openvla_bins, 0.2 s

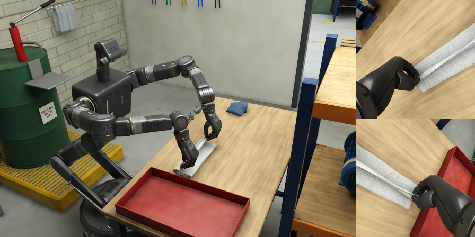R 30 195 1445, -32 69 65, 80 57 -21, 0, tips 16 46 122, 19 61 126, 3 56 125, -12 52 122, -28 54 110. L 145 91 1614, -32 69 65, -80 -57 21, 0, tips 16 -45 122, 20 -59 126, 4 -53 124, -13 -51 122, -28 -52 109. Base. Camera 953, -5 -87 -50

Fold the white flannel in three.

138 140 128 130 126 131 0 128 128 128 128 128 128 128 128 128 128 128 128 128 128 128 138 140 128 131 126 132 0 128 128 128 128 128 128 128 128 128 128 128 128 128 128 128 128 128 128
